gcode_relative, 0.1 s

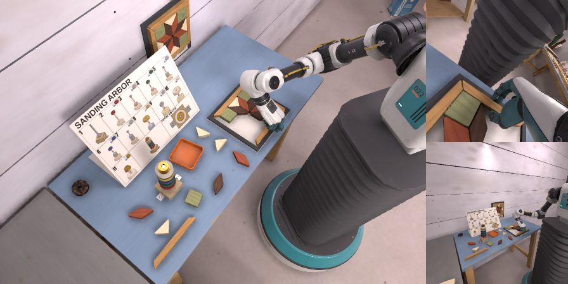R 256 -280 31, -1 -2 -100, -54 84 -1, 24, tips 15 27 125, 24 66 125, 6 67 125, -10 42 61, -22 40 56. Base. Camera 718 230 1051, -19 -44 -88, -93 35 3

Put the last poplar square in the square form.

G91 G1 X0.0 Y0.0 Z0.0 A0.0 B0.0 C0.0 S24.3
